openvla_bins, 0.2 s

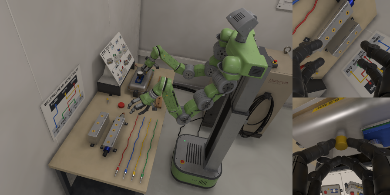R -11 -238 1794, -40 51 76, -56 52 -64, 14, tips 17 -14 145, 18 15 144, -18 5 145, -18 -5 145. L -69 78 1244, -69 60 40, -60 -16 -79, 64, tips 18 40 147, 18 -40 147, -18 -39 146, -18 39 146. Base. Camera 1136, 7 -75 -66

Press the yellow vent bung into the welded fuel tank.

128 123 123 128 128 128 0 128 128 128 128 128 128 128 128 128 128 128 128 128 128 128 128 128 128 130 128 128 128 128 128 128 128 128 128 128 128 128 128 128 128
